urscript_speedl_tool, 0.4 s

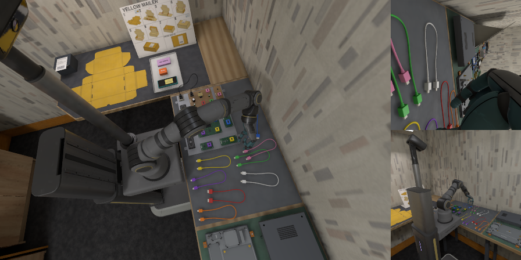R 118 796 260, -49 81 -31, 43 -8 -90, 19, tips 13 17 104, 13 61 105, 5 37 62. Base. Camera 903, -11 91 39, 99 12 0

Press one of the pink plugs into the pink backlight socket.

speedl(in_tool([-0.008, 0.046, 0.016, 0.07, -0.09, -0.02]), a=5)
rq_move(193)
set_thumb([0.000, 0.000, 0.000])
set_index([0.000, 0.000, 0.000])
set_middle([0.000, 0.000, 0.000])
set_base([0.000, 0.000, 0.000])
